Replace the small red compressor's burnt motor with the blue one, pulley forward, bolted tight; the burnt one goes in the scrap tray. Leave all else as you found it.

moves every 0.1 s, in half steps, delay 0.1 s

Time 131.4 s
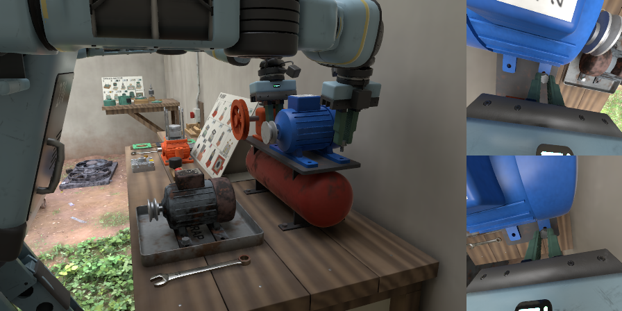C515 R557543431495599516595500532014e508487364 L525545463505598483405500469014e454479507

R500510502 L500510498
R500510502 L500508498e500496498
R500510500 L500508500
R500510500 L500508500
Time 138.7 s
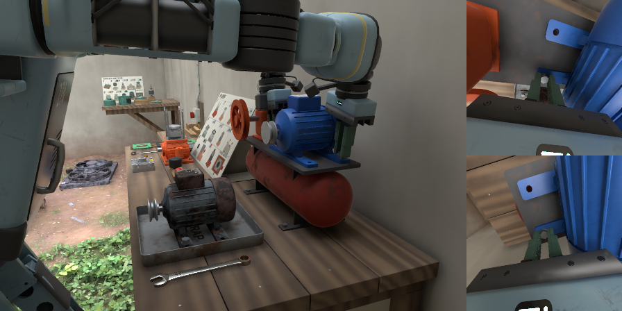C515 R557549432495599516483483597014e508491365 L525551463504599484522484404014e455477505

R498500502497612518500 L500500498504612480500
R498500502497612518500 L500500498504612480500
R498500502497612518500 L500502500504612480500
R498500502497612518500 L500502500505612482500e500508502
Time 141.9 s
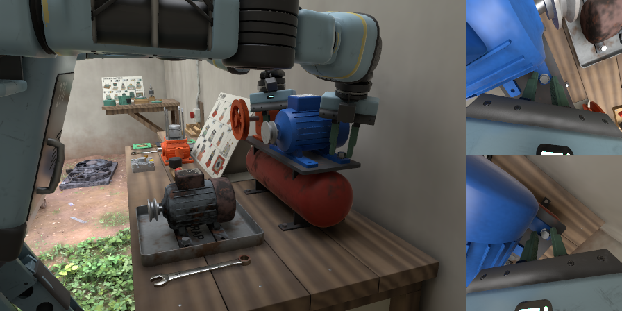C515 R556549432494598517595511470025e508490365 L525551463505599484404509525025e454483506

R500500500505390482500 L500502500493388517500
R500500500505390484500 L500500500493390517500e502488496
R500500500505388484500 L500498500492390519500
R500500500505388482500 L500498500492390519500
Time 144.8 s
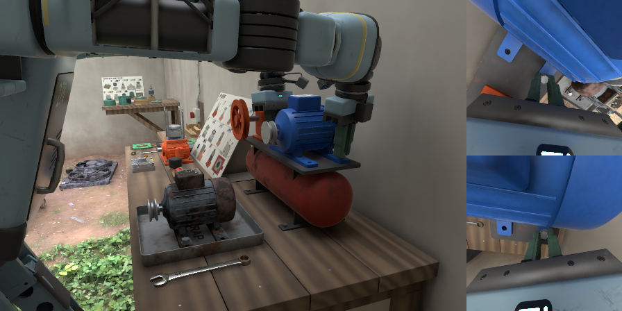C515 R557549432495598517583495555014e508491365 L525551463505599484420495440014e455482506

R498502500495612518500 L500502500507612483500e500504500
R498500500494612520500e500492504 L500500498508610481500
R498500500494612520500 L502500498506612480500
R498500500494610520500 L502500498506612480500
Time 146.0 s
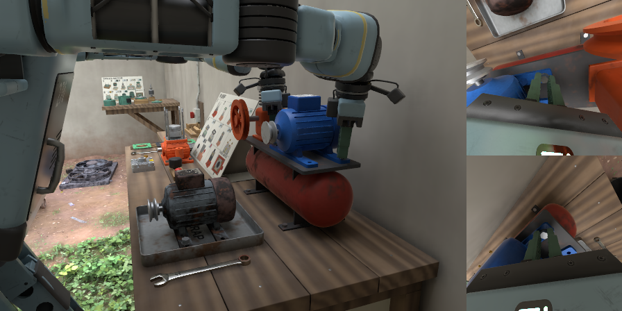C515 R557550432495599516468514406018e508489365 L525551463505599484528514595019e454486507

hold
hold
hold
R500500500502494500500 L500500500500492500500
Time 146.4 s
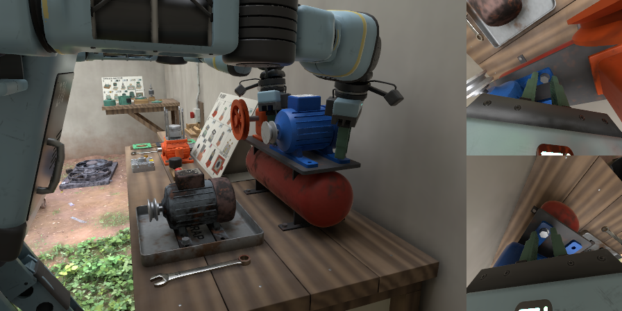C515 R556549432495599516458512410025e508489365 L525552463505598483538513591025e454487507

R500500500502456494500 L500500500497454508500
R500500500505412486500 L500500500495412516500
R500500500505392482500 L500500500493394517500
R502502498505390482500 L500500500493392517500e500488500
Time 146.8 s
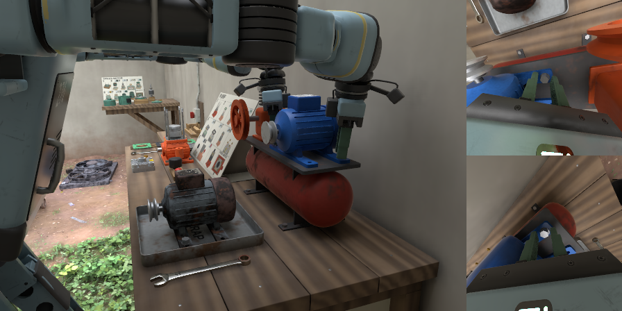C515 R556549432494598517490516402025e508489365 L525552463505599484505516599025e454486507

R500502500505390482500 L500500500495390518500
R500500500505390484500 L500500500495390518500
R500500500505390484500 L500500500493390517500
R500500502505390482500 L500498500493388517500
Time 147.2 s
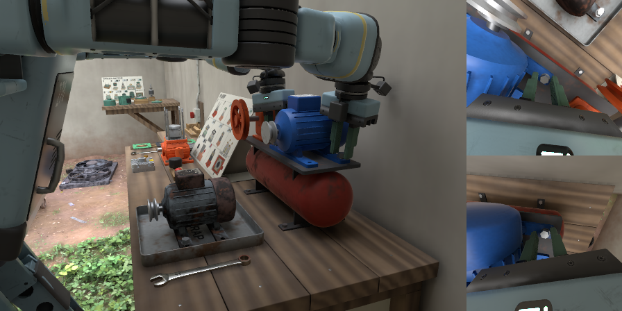C515 R557549432494598516567516427025e508490366 L525552463505599484430515570025e454484506

R500500500505388482500 L500500500492388519500
R500500498505388482500 L500502500492388519500
R500502500505390484500 L500500500493390517500e502486498
R500502500505390484500 L500500500495390518500
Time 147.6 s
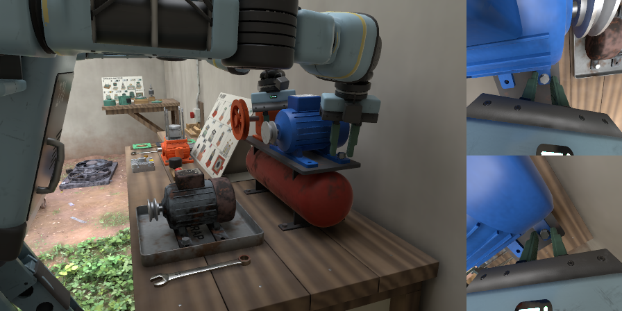C515 R557549432495599516600505501025e508490365 L525552463505598483400504494025e454484506

R498500500505390482500 L500500500495390518500
R500500498507388483500 L500500500493388517500
R502500500505390484500 L500500500493390517500
R500500502505388484500 L500500500492390519500
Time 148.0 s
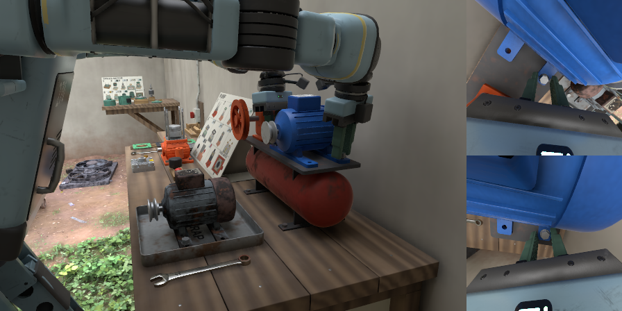C515 R557550432495598517567491574025e508491365 L526551463506598484437491423025e455481506

R498500502505388482500 L500500500492390519500e502486494
R500500498505388482500 L500500500495388518500
R500500498505388482500 L500500500495388518500
R500500500505396484500 L498502500493396517500
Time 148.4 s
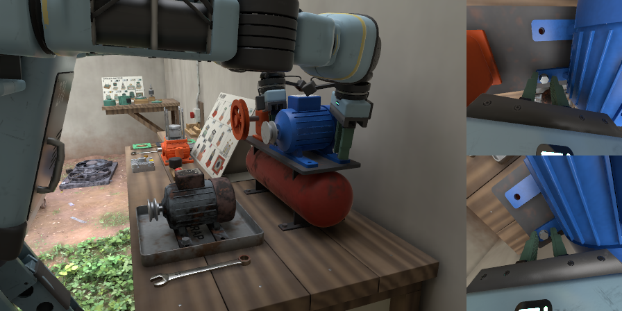C515 R557549432495599516490483598025e508491365 L526551463506598484515483403025e455478505

R500500502503436490500 L500500502495436510500
R500500502 L500498500500476504500
R500500500500496500500 L500500500
R500500498500500500475 L500500500500500500475
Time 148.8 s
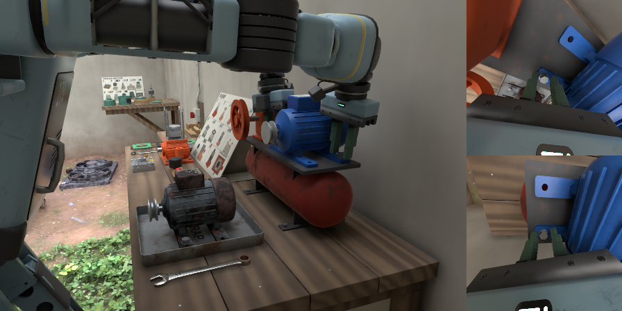C515 R556550432495599516443484581025e508491366 L525552463505598484561484423025e455477505

hold
R500500500
hold
hold
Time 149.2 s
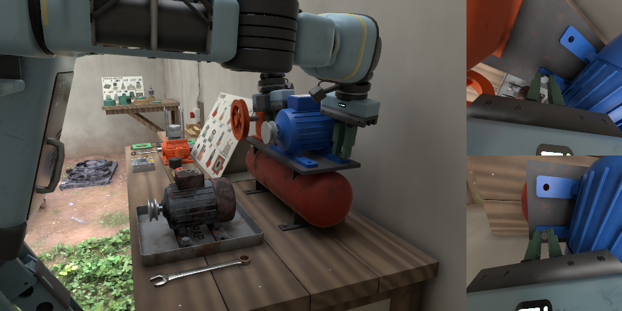C515 R557550431495599516443484581014e508491365 L525552463505599484561484423014e455477505

hold
R500500502499546508500 L502500500501546492500
R500500502497592516500 L502500500505592484500
R500500502497610518500 L502500500506610480500
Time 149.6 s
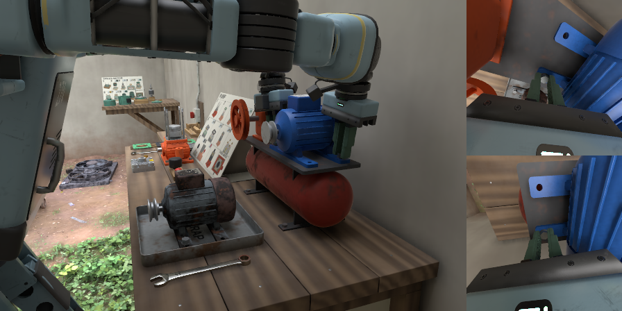C515 R557550432495599516464483592014e508491366 L525552463504599484541483410014e455478505

R500500502497610518500 L502500498506610480500
R500500502497610518500 L502500498504610480500e498506506
R500500502497610518500 L502500498504610480500
R500500500497612516500 L502500498506612480500
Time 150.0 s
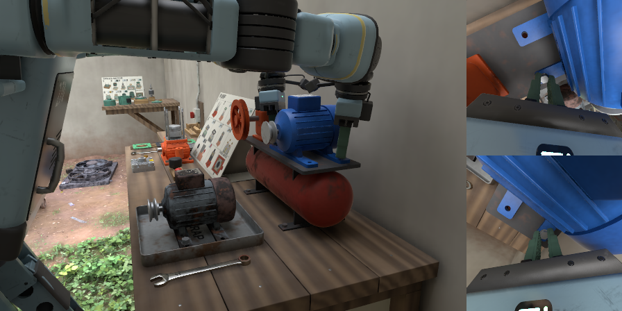C515 R557550432494599516544488589014e508491366 L525551463505599484460487409014e455480505

R500500500495610516500 L500500498505610482500
R500500500495610518500 L500502498505610482500
R498502500495612518500 L500502500505612482500
R498502500495610518500 L500502500506610480500
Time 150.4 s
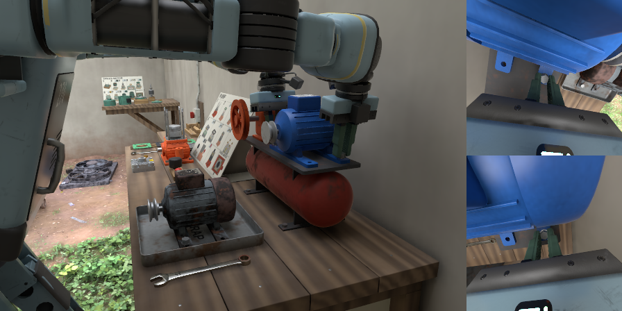C515 R557549432495598516593499537014e508491366 L525551463505599484409498458014e455483506

R498502498494610520500 L502502498506610480500e498502502
R498500498494612520500 L502500498508612481500
R496500498494610520500e500492502 L502500498508610481500
R496500500494610520500 L500500498506610478500
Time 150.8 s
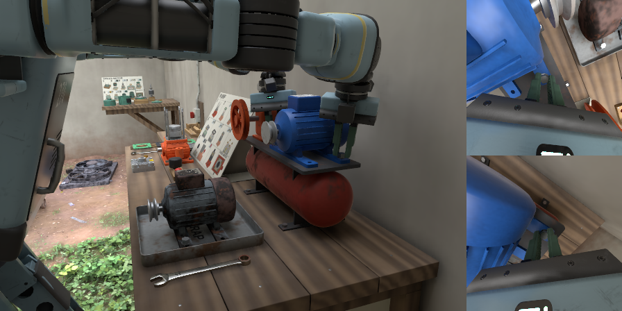C515 R557550432496599517585512448014e508491365 L525552463504599484413511548014e455484506

R496500500494612520500 L500500498504612478500
R496500500496612520500 L502500498504612480500
R496500500496610520500 L502500498506612480500
R496500500496610520500 L502500498506610480500
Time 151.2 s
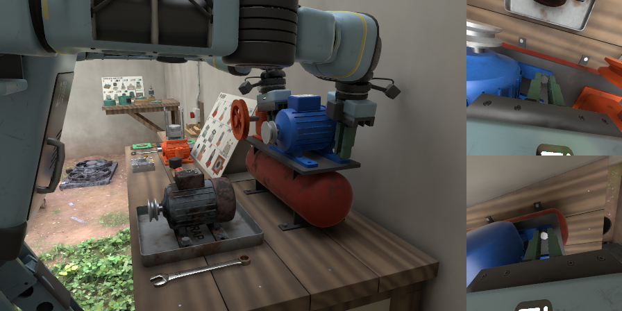C515 R557550432496599516517517403014e508490365 L525552463504599484478517596014e454486506

R496500502497604518511 L502500498504604480511
R496500502497564512500 L500500498501564488500
R498500500500524506500 L500502500500522496500
hold
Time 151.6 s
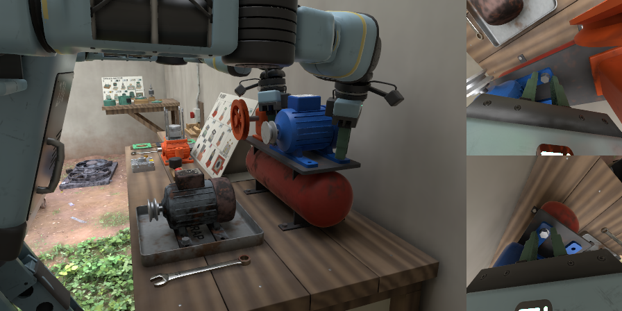C515 R556550432495599516458512410025e508489366 L525552463505598483538514592025e454487507

R500500498500500500500 L500500500500500500500
L500500500
R500500500500492498500 L500500502500492500500
R500500500503454492500 L500500502497454508500e500490500
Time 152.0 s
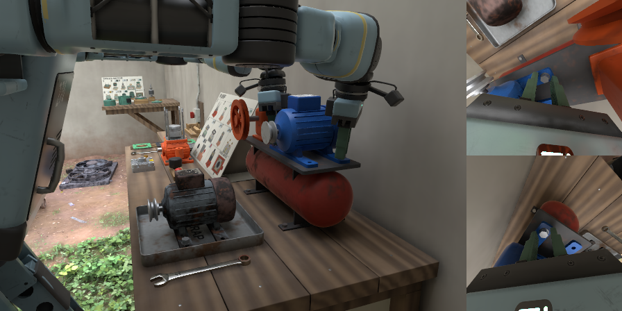C515 R556550432494598516458513410025e508489365 L526552463505598483537513592025e454487507

R500502500505412486500 L500500500495412514500
R500500500505392484500 L500498498493394517500
R500500500505390484500 L500500500493390517500
R500500502505388482500 L500500502493388517500
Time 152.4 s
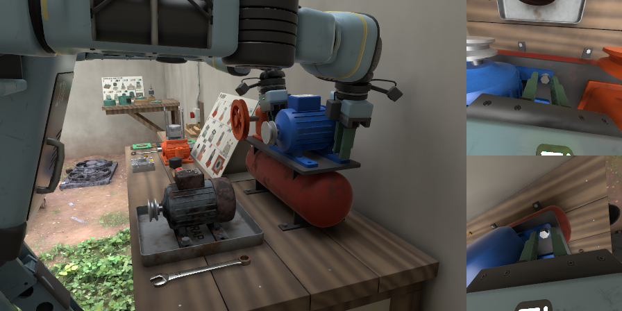C515 R556550432494598517521517404025e508490365 L525552463505598483475518595025e454486507

R500502500505388482500 L500500500492390519500
R500500500505390482500 L500500500492390519500
R500500500505390484500 L500500500495390518500e502486498
R500500500505390484500 L498502500495390518500
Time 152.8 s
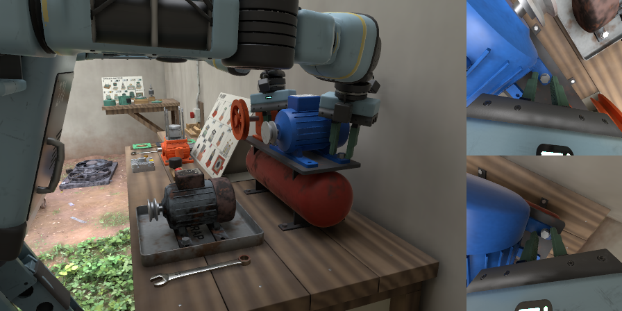C515 R557550432495598516586513451025e508490365 L526552463505598483411512544025e454485507

R500500500505388482500 L500500500493388517500
R500500500507390483500 L500500500493390517500
R500500500505390484500 L500500500492390519500
R500500500505390484500 L500500500492390519500
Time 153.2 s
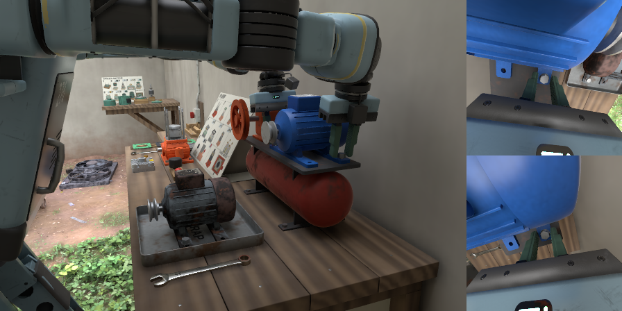C515 R556550432494598517595500531025e508491365 L525552463505598484407499464025e454483506

R500500500505388482500 L500500500495390518500e502484496
R500500498505390482500 L500500500495390518500
R500500500505390482500 L500498498493390517500
R500500502505390484500 L500500500493390517500
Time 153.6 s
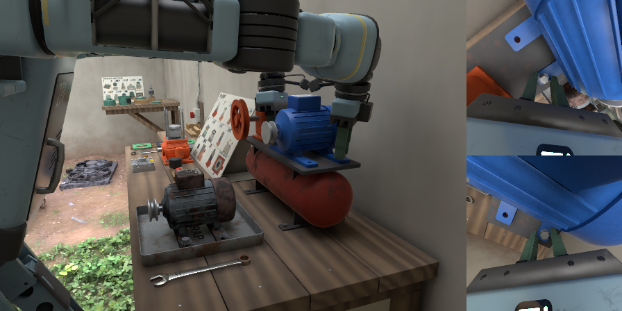C515 R557550432495599516541487590025e508491365 L525552463505599484464486408025e455481506

R500500502505390484500 L500500500495390518500
R500500500505388482500 L500500500494388520500
R500500498505396484500 L500500500493398517500e502486494
R500500500505434490500 L500500500495434510500
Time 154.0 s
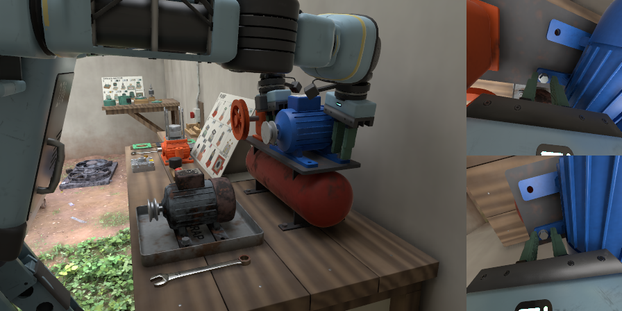C515 R557550432495599516460483590025e508491365 L525552463505599484545483412025e455479505

R500500502502476496500
hold
R500500500500500500475 L500500502500500500475
hold
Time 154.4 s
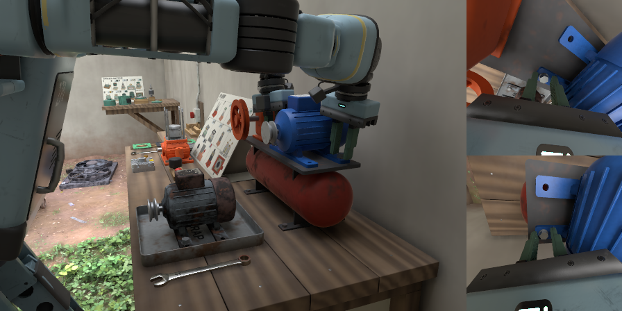C515 R557550432495598517443483580025e508491365 L525552463506598483561484422025e455477505

hold
hold
hold
hold
R498500502497546508500 L500500498503546492500
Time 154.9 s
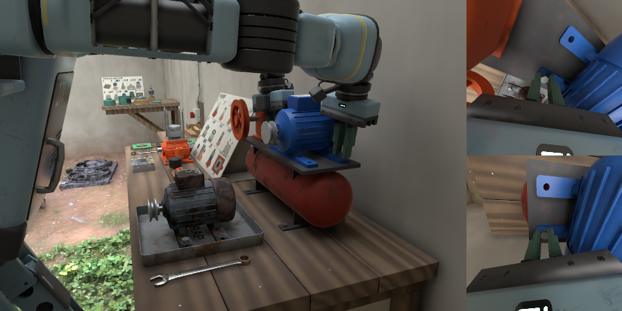C515 R557550432495598517443484580014e508491365 L525552463505599484561484422014e455477505

R498500502495592516500 L500500498505592484500
R498500502497610518500 L500500498505608482500
R498500502497612518500 L500500498503610482500
R500500502497612518500 L502500498503610482500
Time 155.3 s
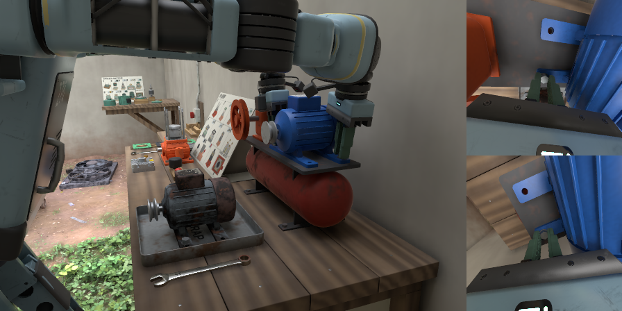C515 R557550432495599516493484598014e508491366 L525552463505599485511484402014e455479505

R500500502497612518500 L502500498504612480500
R500502502497612518500 L500500498506612480500
R498502500497610518500 L500502498506610480500e498504504
R498502500495610518500 L500502498505610482500
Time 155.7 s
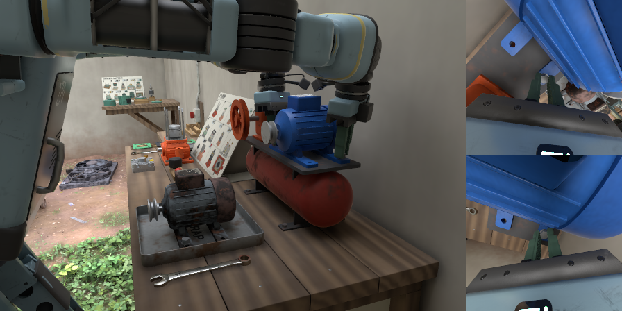C515 R557550432495599516570492571014e508491366 L525552463505599484434492426014e455482506

R498502500495610518500 L500502498505610482500
R498502500495610518500 L500500498505610482500
R498500500495612518500 L500500498506612480500
R498500500494612520500 L500500498506612480500
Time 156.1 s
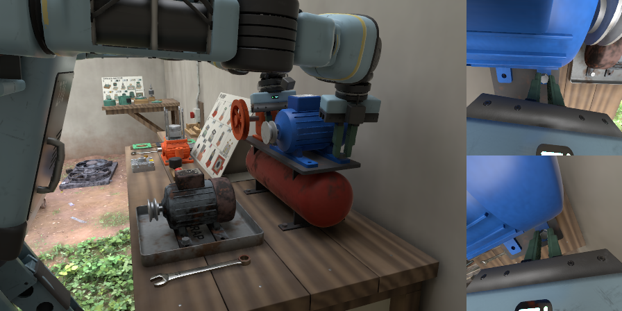C515 R557550432495598517600505497014e508491365 L525552463504599484400504498014e455484506

R498500500494612520500 L500500498506612478500
R496500500496610520500e500492502 L502500498506610478500e498502504
R496500500496610520500 L502500498506610480500
R496500500496610520500 L502500498506610480500
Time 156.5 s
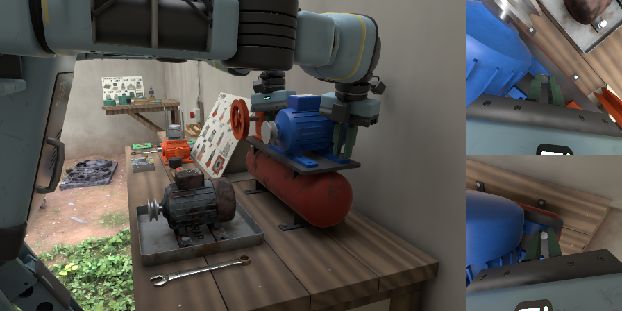C515 R557550432496599516564515424014e508490365 L525552463505599484432515572014e454485506

R496500500496610520500 L502502498506610480500
R496500502496610520500 L502502498504612480500
R496500502497602518511 L502502498503604482511
R496500502497564512500 L502502498503564488500
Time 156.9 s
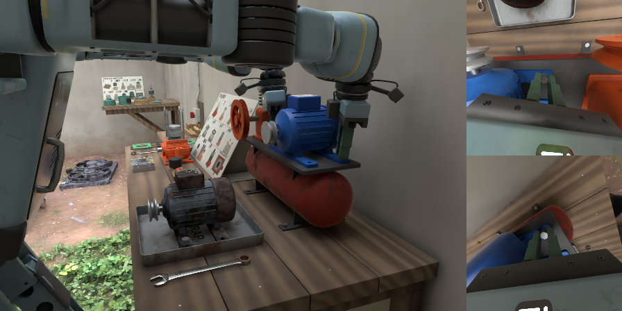C515 R557550432495599516485515402014e508490366 L525552463504599484510515598014e454487506

R500500498500524504500 L502502498500522494500
L500500500
hold
hold
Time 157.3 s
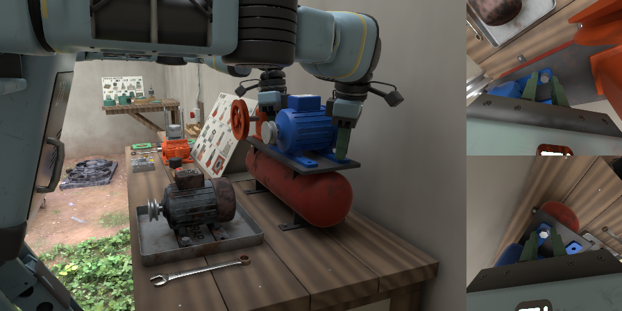C515 R557550432495599516457513410025e508489365 L526552463505599484538513592025e454487506

R500500502500492500500 L500500502500492502500
R500500502502454494500 L500500500497454508500e502492500
R500500500505414486500 L500500500495414514500
R500500498505394482500 L500500500493394517500
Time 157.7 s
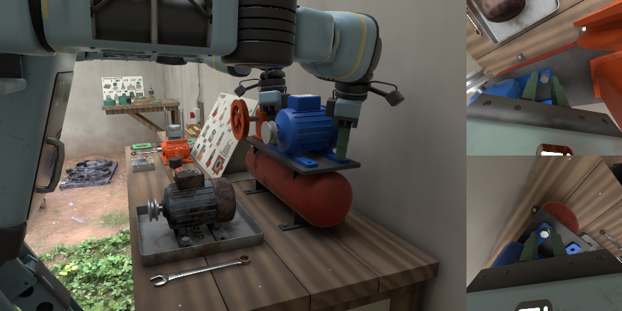C515 R556550432494598517471514405025e508490366 L525552463505599484524514596025e454487506

R500498500505390482500 L500498500493390517500
R500502500505388484500 L500500500493388517500
R500502500505388484500 L500502500493388517500e500490500
R500500500505390482500 L500500502493390517500
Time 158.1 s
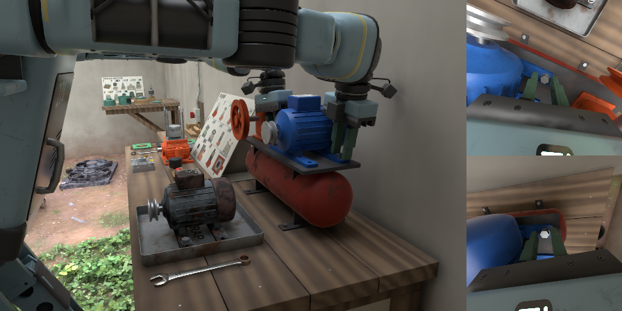C515 R557550432494598517550517415025e508490366 L525552463505598483446517582025e454486507

R500500500505390482500 L500500500492392519500
R500502498505390482500 L500500500492390519500
R500500500505390484500 L500500500495390518500
R500500500505388484500 L500500500495390518500
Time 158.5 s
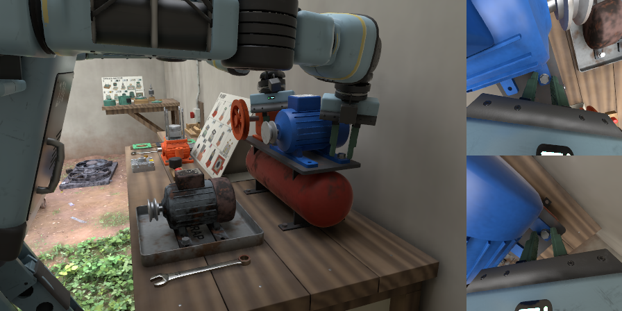C515 R556550432495598516598509480025e508491365 L525552463505598483401508515025e454484506

R500500502505388482500 L500500500493390517500e504488496
R500500500507390483500 L500500500493388517500
R500498498507390485500 L500500500493390517500
R500500500505390484500 L500500498492390519500
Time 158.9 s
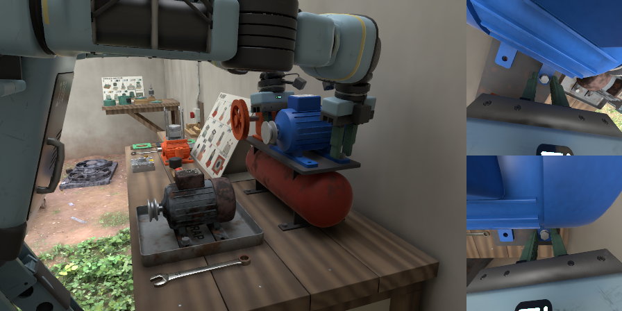C515 R556550432495598517581494559025e508491365 L526552463506598484422494437025e454482506

R500500502505388482500 L500500500492388519500
R500500500505388482500 L500500500494390520500
R500500498505390482500 L500500500495390518500e502484496
R500500500505390482500 L500500500495390518500
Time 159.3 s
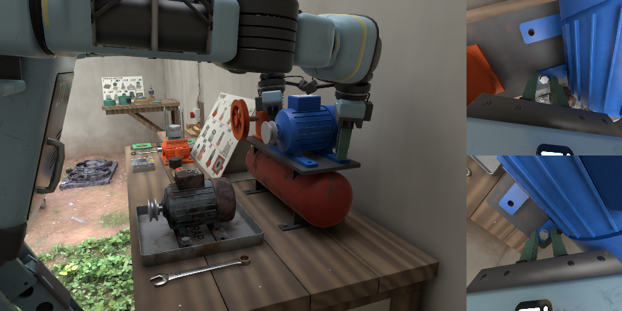C515 R557550432494598516510484598025e508491365 L525552463505598483495484401025e455481506

R500500500505398484500 L500500500493398517500
R500500502503434490500 L500500500495434512500
L500500500500476504500
R500500500500496500500 L500500500
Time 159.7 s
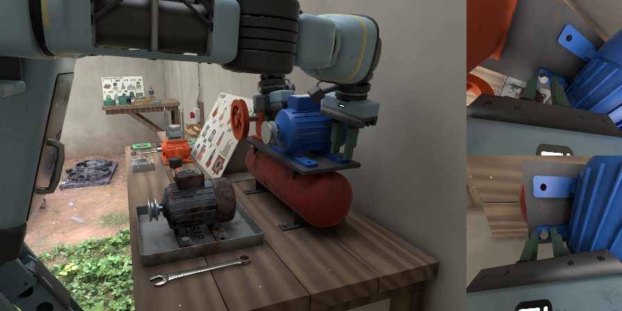C515 R557550432495598516444483581025e508492365 L525552463505598483560484422025e455478505

R500500498500500500475 L500500500500500500475
R500500500
hold
hold
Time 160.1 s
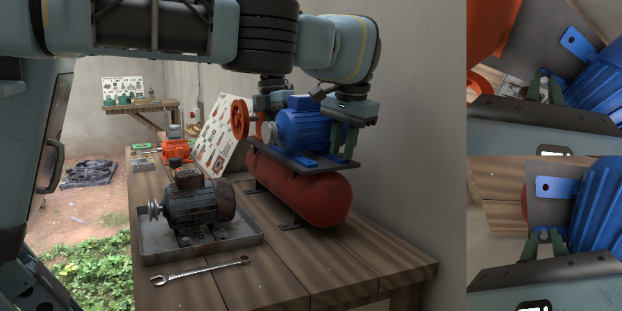C515 R556550432495599516443483580025e508492365 L525552463505599484561484423015e455478505

hold
hold
hold
hold
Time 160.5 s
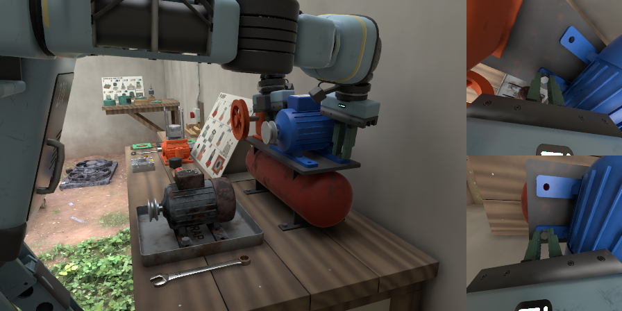C515 R557550432495599516443484581014e508492365 L525552463505599484562485423014e455478505

R498500502499546508500 L500500498501546490500
R498500502497592514500 L500500498503592484500
R498500502497610518500 L500500498506610480500
R500500502497610518500 L500500498506610480500e500506502
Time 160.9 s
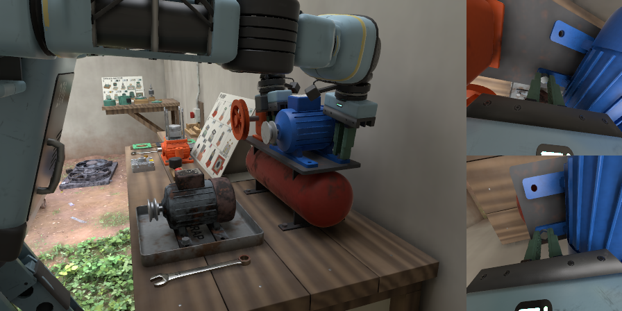C515 R557550432495599516474484595014e508491365 L525552463505599484532483407014e455479505

R500500502497610518500 L500500498506612480500
R500500502497610518500 L500500498505612482500
R500500500497610518500 L500500498503610482500
R500500500497612516500 L500500498503612482500
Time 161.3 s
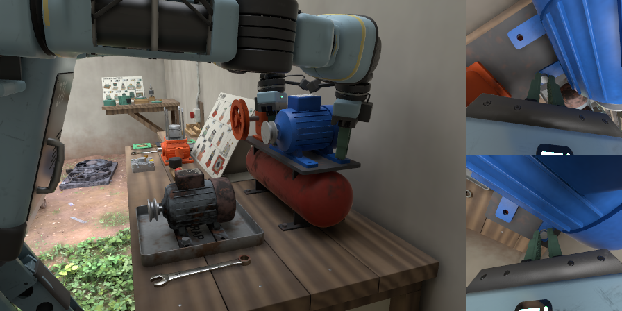C515 R557550432494599516553490584014e508491366 L525552463505599485451489413014e455481506

R498500500495612516500 L500502498505612482500
R498500500495612518500 L500502498508612481500
R498500500495610518500 L500502500506610480500e502504500
R498502500494610520500 L500500500505610482500
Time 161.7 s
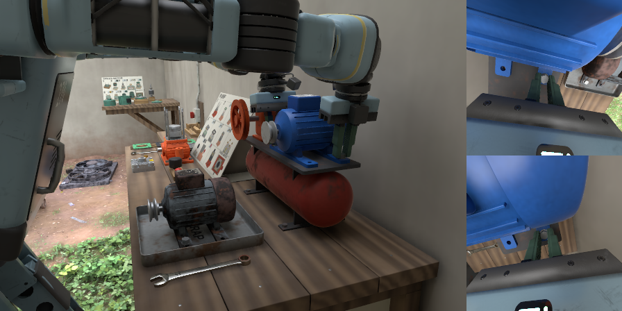C515 R557550432495598517598502517014e508491365 L525552463505599484402501478014e454484506

R498502500494610520500 L500500498508610481500
R496502500494610520500 L502500498506610478500
R496500500494612520500e500492500 L502500498506612480500
R496500500496612520500 L502500498506610480500
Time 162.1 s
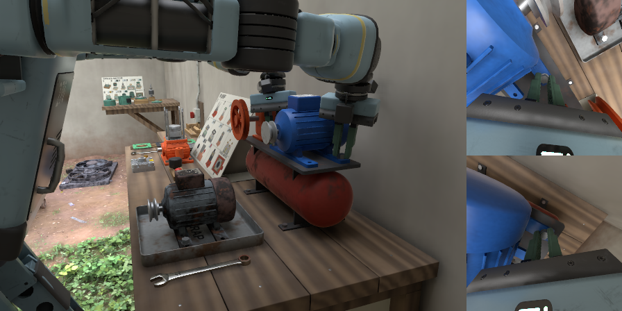C515 R557550432496599516579513440014e508491366 L525552463504599484419513557014e455485506

R496500500496610520500 L502500498506610478500
R496500502496610520500 L502500498504612478500
R496500502496610520500 L502500498504612480500e498502502
R496500502497604518511 L502500498503602482511
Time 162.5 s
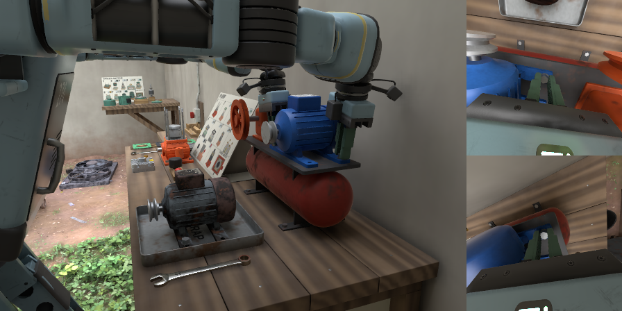C515 R557550432495599516507516402014e508490365 L525552463505599484489516598014e454487507

R496500502497566512500 L502500498503564488500
L500502500500524494500
hold
hold
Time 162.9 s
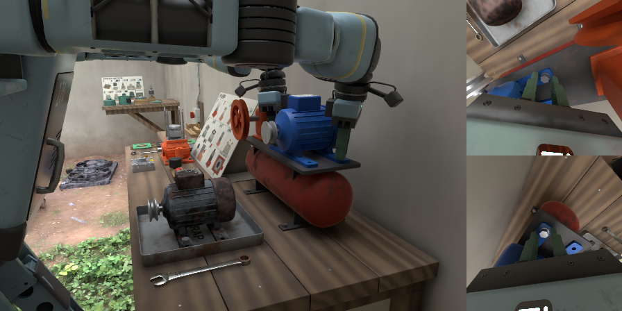C515 R556550432494599516458512410025e508490366 L525552463505599484538513591025e454487507

hold
R500500500502494498500 L500500500500492502500
R500502500502458494500 L500500500497456508500
R500502500503418488500 L500500500495418514500
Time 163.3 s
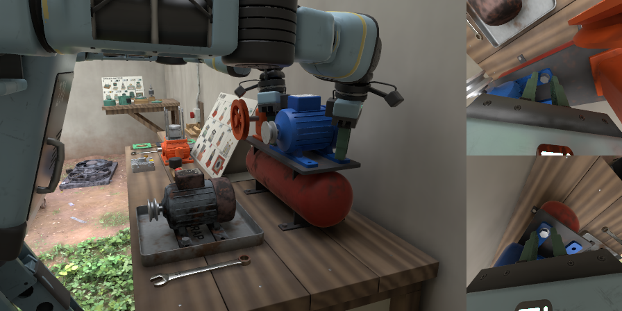C515 R556550432495598517459513410025e508490365 L525552463505598483536514592025e454487507

R500500502505400484500 L500500500495400516500
R500500500505396484500 L500500500493398517500
R500500498505396484500 L500500500493398517500e502490498
R500500500505396484500 L500500500495396518500
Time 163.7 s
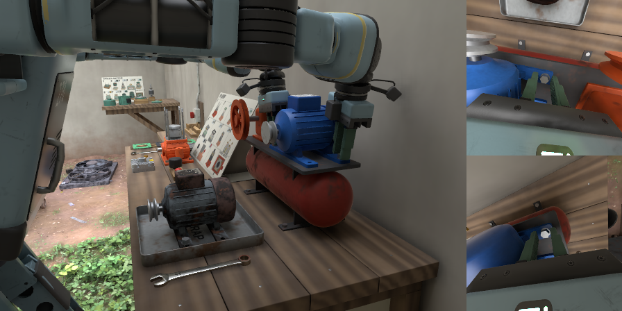C515 R557550432494598516526517405025e508490366 L525552463505598483469517594025e454486507

R500500500505396484500 L500498500495396518500
R500502500505396484500 L500500500493396517500
R500500500505396484500 L500500500493396515500
R500500500505396484500 L500500500495396516500
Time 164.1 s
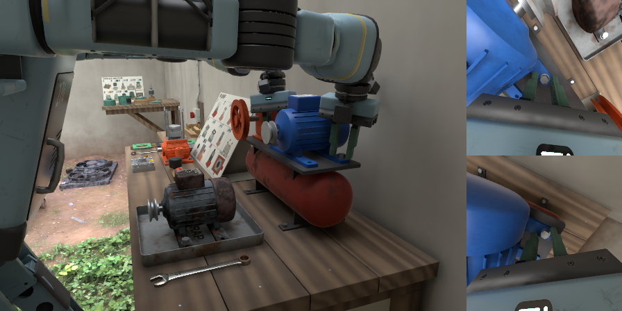C515 R557550432494598516587513452025e508491366 L525552463505598483411512544025e454485506

R500500500505398484500 L500500500495398518500
R500500498505396484500 L500500500493398517500e502488498
R500500500505396484500 L500500500495396518500
R500500500505398484500 L500500500495396518500
